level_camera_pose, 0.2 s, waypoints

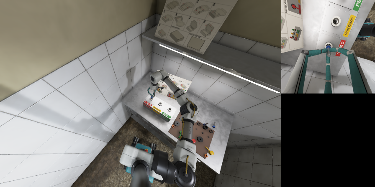R 126 886 536, 0 100 0, -76 0 -65, 6, tips 0 -7 199, 9 5 199, -10 6 199. Base. Camera 1097, 0 85 53, 100 0 0
R532722384500600500424500435006t500500500i500500500m500500500 B500500500

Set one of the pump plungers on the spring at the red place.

R532722384500600500424500435004t500512496i483490492m517490492
